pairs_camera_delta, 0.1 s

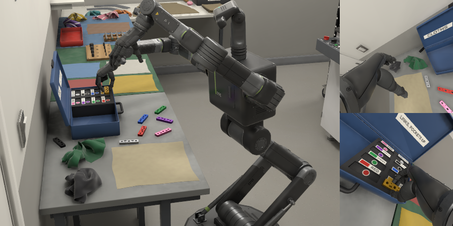R -321 -124 2272, 1 90 44, -98 9 -15, 20, tips 16 28 124, 24 63 125, 7 63 125, -10 43 56, -22 42 51. L -165 -195 1729, 1 90 44, 89 -21 40, 96, tips 15 12 123, 21 -106 124, 4 -106 125, -13 -107 122, -28 -104 102. Base. Camera 1808, -1 -90 -44

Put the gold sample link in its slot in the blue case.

R: position x=+0 y=+0 z=+0 grip=+3 thumb thumb_x=+0 thumb_y=-2 thumb_z=+0 index index_x=+0 index_y=+2 index_z=+0 middle middle_x=+0 middle_y=+3 middle_z=+0 ring ring_x=+0 ring_y=+0 ring_z=+0 little little_x=+0 little_y=+0 little_z=+0 | L: position x=+0 y=+0 z=+0 rotation rx=+0.1 ry=+0.0 rz=+0.1
